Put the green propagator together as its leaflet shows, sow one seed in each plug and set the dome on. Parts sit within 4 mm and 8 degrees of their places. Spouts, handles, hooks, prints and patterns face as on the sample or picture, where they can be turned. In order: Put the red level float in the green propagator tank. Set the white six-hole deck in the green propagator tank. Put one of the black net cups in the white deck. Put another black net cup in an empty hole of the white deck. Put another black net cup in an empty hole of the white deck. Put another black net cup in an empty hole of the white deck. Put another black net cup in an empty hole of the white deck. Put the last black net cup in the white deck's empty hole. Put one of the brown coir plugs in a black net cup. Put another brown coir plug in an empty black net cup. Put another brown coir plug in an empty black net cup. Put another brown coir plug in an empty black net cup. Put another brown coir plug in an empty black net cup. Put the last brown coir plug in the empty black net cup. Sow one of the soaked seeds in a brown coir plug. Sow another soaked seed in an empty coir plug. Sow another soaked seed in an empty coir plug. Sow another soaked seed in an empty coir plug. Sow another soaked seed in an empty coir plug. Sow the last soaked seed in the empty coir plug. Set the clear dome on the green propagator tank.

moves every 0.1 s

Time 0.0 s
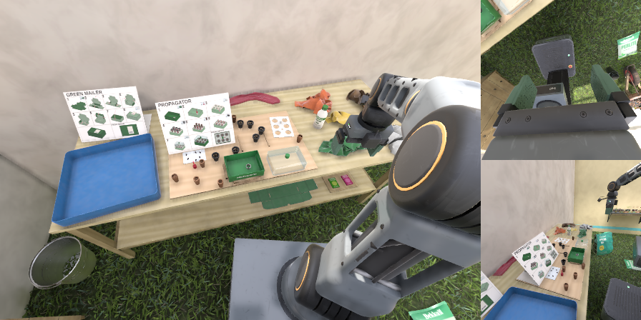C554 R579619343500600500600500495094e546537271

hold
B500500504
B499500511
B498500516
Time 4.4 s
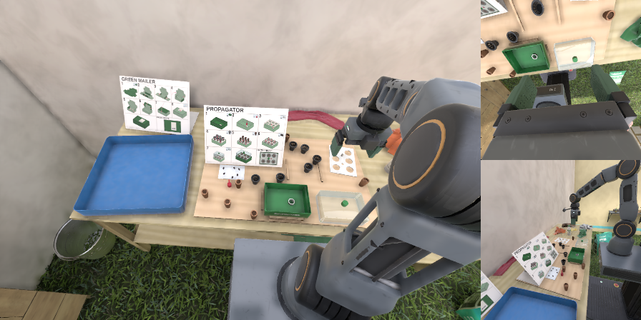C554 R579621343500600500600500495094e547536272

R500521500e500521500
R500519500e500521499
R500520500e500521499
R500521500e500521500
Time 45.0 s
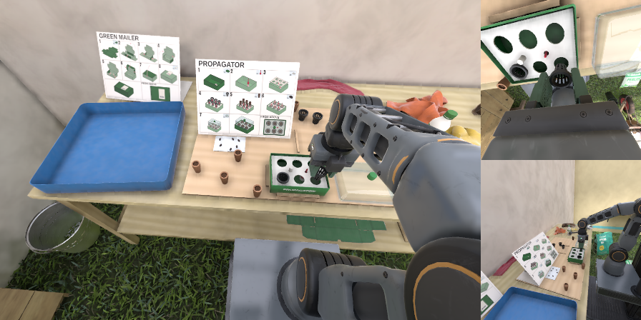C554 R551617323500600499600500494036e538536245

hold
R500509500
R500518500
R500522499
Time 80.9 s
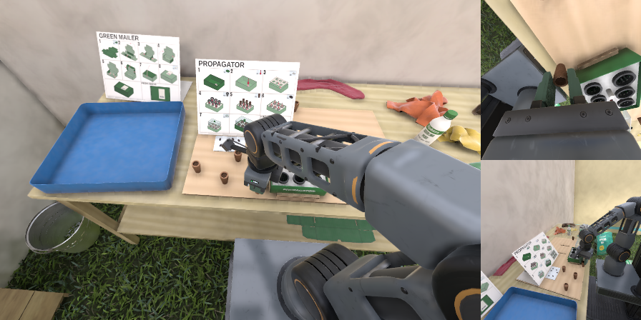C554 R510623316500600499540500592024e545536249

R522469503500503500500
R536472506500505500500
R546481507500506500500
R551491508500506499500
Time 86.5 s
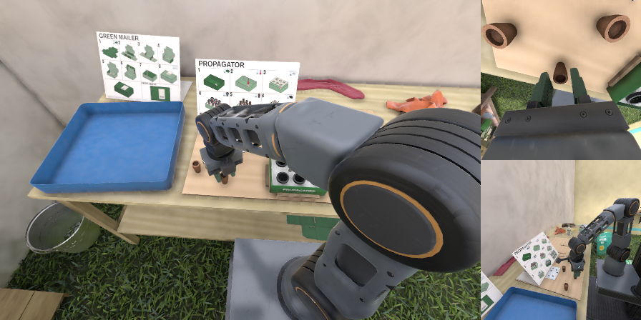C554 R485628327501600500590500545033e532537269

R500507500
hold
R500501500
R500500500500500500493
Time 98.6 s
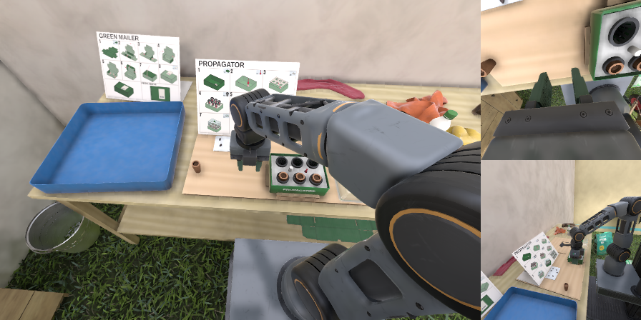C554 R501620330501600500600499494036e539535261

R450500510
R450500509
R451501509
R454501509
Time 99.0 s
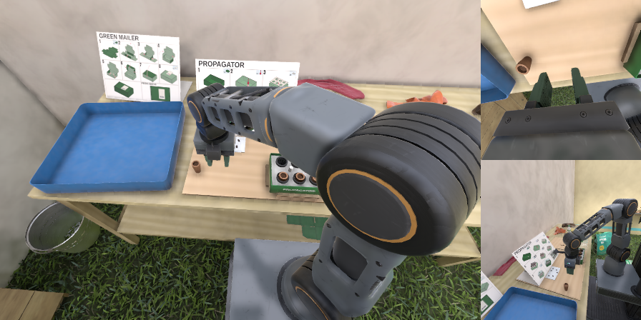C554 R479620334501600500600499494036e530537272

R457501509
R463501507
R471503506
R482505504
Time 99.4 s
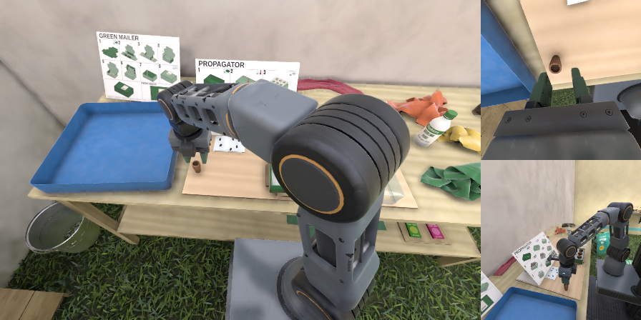C554 R465621337501600500600499494036e520541279

R491506502
R497503501
hold
R500500500
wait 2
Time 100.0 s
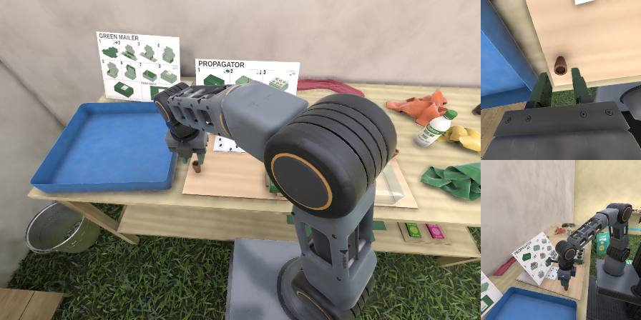C554 R463622337501600500600499494036e519542280

R500506500500500500497
R500513501
R500515501
R500513500
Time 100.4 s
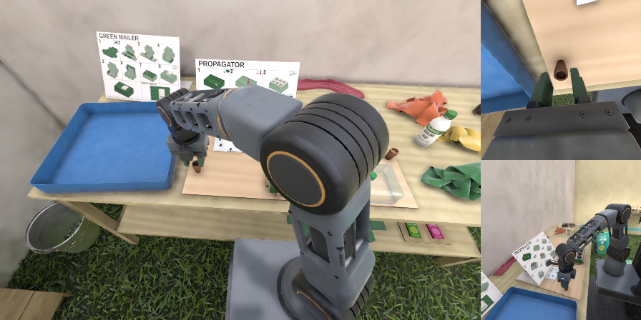C554 R463626337501600500600499494033e517542281

R500509500
R500507500
hold
hold
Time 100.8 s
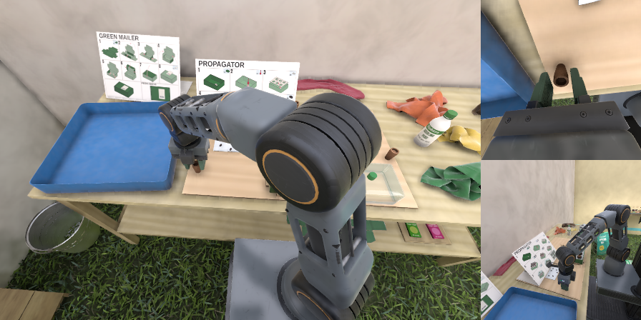C554 R463630337501600500600499494033e517543282

R500500500500500500493
hold
hold
hold
hold
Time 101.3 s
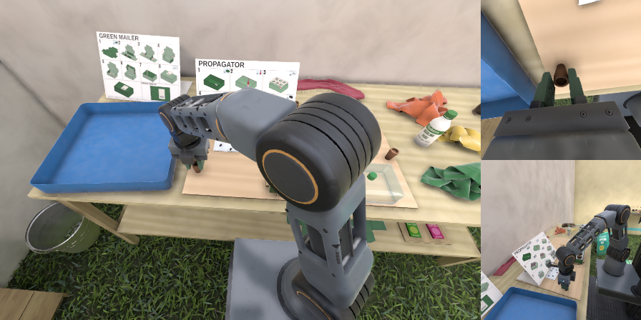C554 R463630337501600500600499494026e517543282

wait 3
R500500500500501500497
hold
R501499500
hold
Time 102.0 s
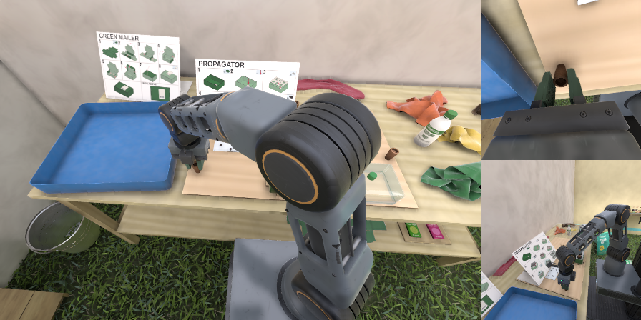C554 R463629337501600500600499493024e517543282

R500500500
hold
hold
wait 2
R500495500
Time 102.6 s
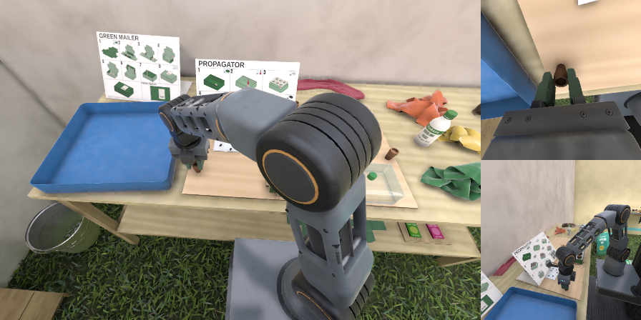C554 R463629337501600500600499493024e517543282

R501488500
R504479500
R509471500
R522469500
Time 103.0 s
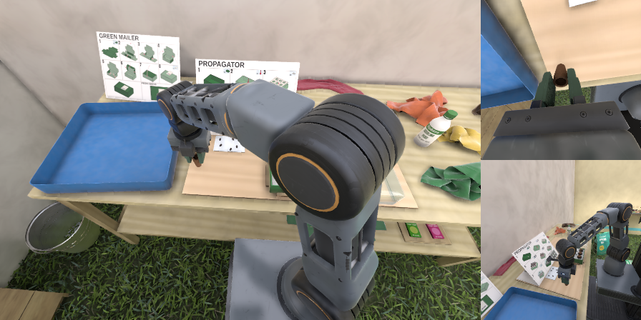C554 R465621337501600500600499493024e520541280

R537472501
R547481501
R551490501
R553496501500500500500
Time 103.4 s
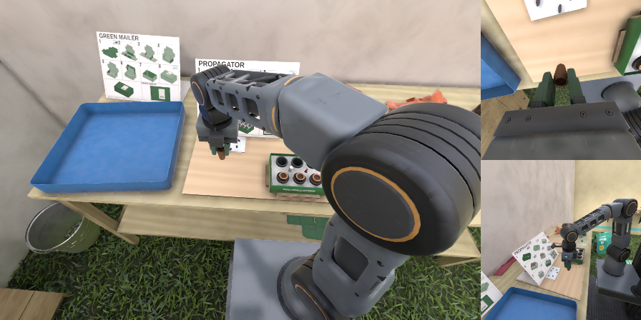C554 R487612338500600500600500493024e531537272

R554499501
R554501501
R554501501
R552501501
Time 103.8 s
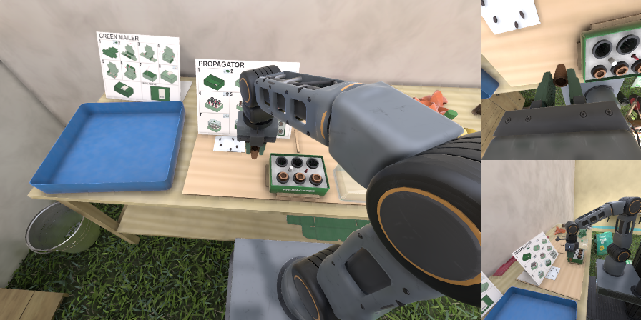C554 R507612338500600500600500493024e538536263

R549501501
R542502501
R534502501
R522504501
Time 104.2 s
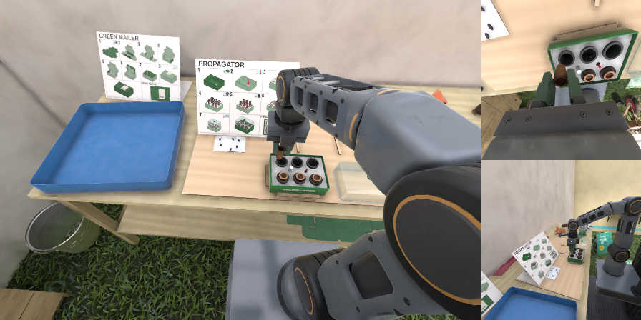C554 R526613339500600500600500493024e540535259

R512506500
R505505500
hold
hold
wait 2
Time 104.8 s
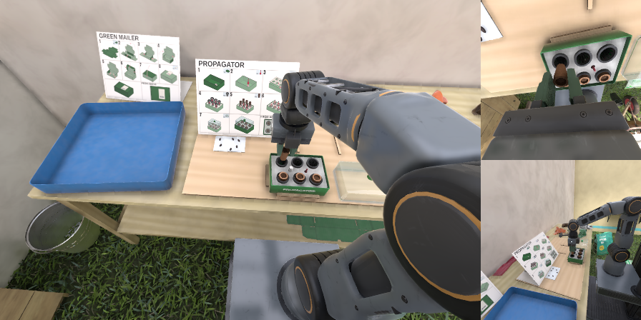C554 R528614339500600500600500494024e540535259

R500510501
R500520502
R500523501
R500521500
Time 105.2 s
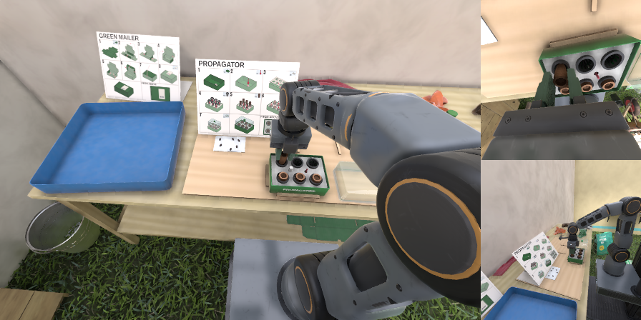C554 R528621339500600500600500494024e540535262

R500517500
R500512500500500500508
R500506500
hold
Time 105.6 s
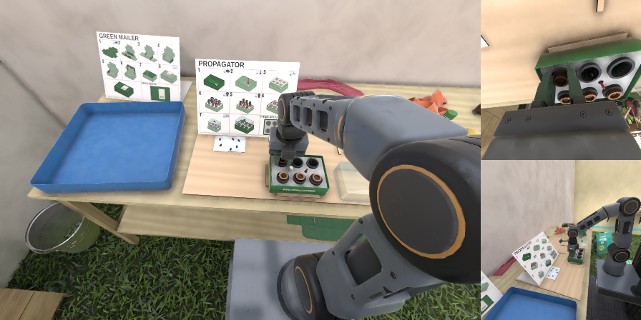C554 R528626339500600500600500493024e539536265

hold
hold
hold
R500499500
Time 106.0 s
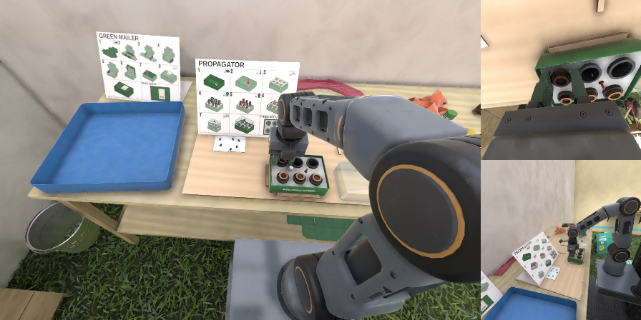C554 R528626339500600500600500493032e539536265

R500494500
R502489500
R511487502
R523487503500500500504
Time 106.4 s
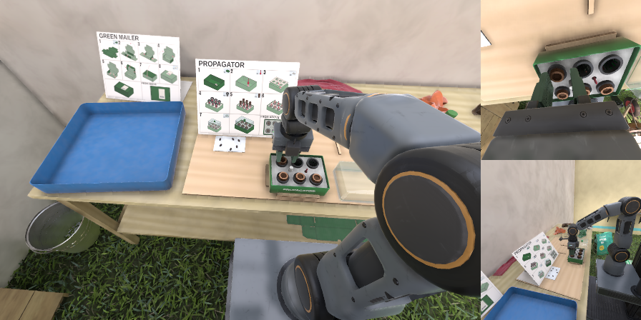C554 R532622340500600500600500494032e540535263

R536490504
R546494505
R551498507
R552500507
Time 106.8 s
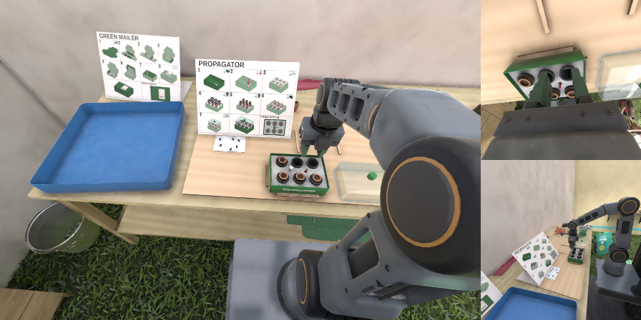C554 R552620342499600500600500493036e541536264

R552500507
R552500506
R553501506
R553501506
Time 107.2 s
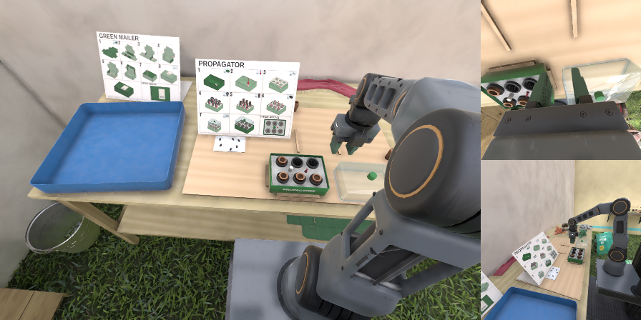C554 R571620344499600500600501493036e545536271

R552501507
R552500507
R552500507
R552501506
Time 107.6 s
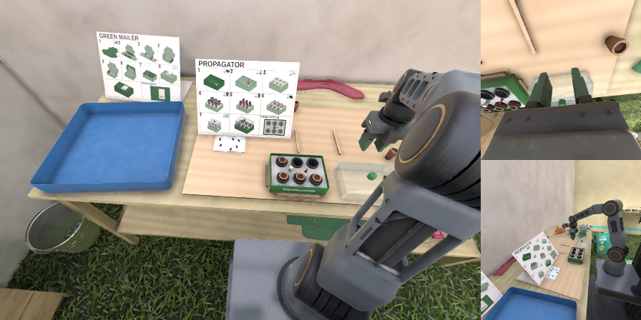C554 R597620347499600500600501494036e553539279

R550501507
R547501506
R540502505
R532503504
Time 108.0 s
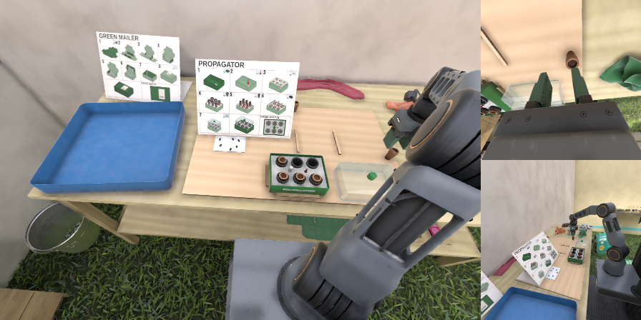C554 R614620349499600500600501494036e563544286

R521505503
R511506502
R504504501
hold
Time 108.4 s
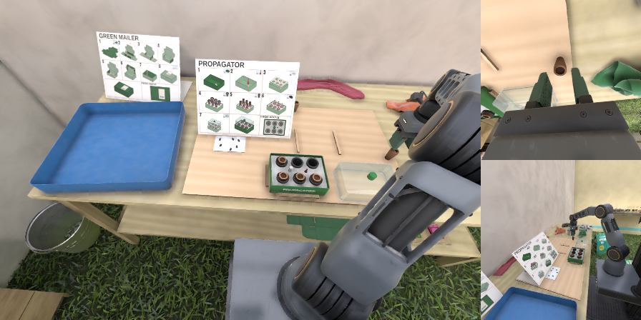C554 R620622350500600500600500494036e567547289

hold
hold
hold
R500506500500500500497
R499512500
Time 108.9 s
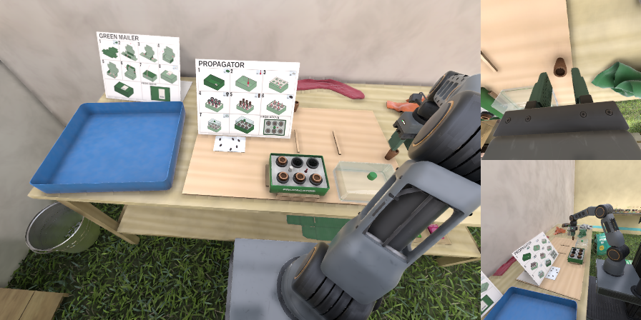C554 R620624350500600500600500494036e567547289

R499515500
R500513500
R500510500
R500507500
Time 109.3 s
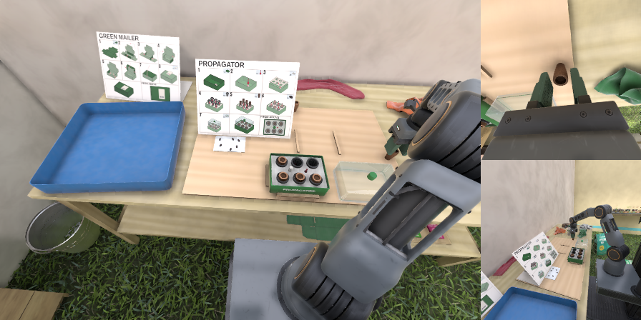C554 R620629350500600500600500494033e568548290

hold
hold
R500500500500500500493
hold
hold
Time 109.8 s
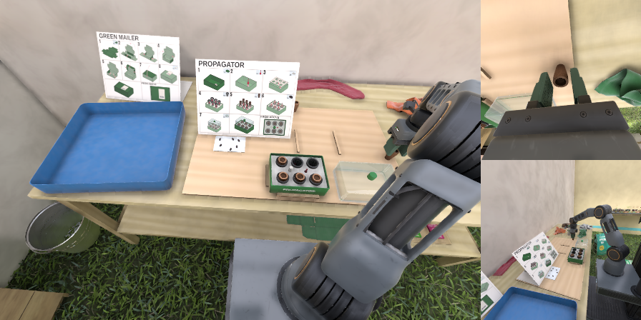C554 R620630350500600500600500494031e568548290

hold
hold
hold
R500499500500500500497
hold
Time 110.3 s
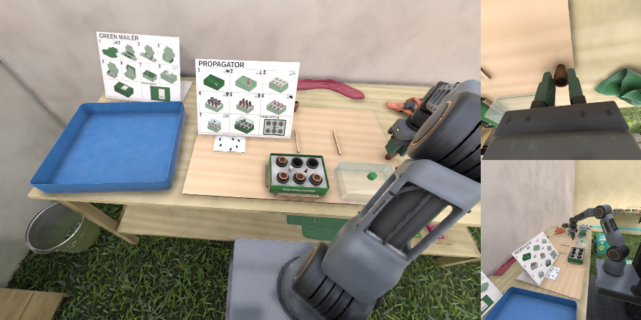C554 R620630350500600500600500494024e568548290

hold
hold
R500495500
R500489500
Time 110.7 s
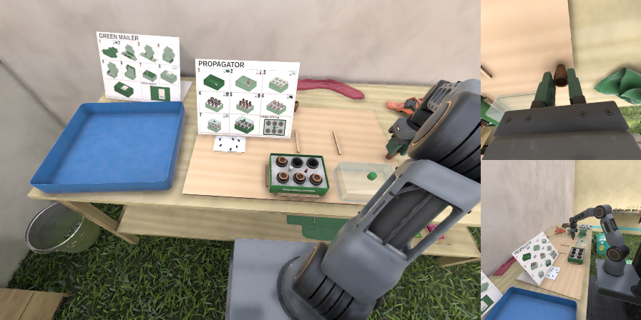C554 R620629350500600500600500494024e568548290

R498481499
R493474498
R481470496
R469471494
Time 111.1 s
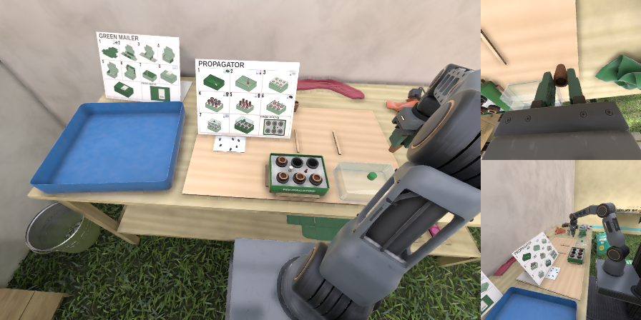C554 R614617349500600500600500493024e564544286

R459480492
R454489492
R451495491
R451498491
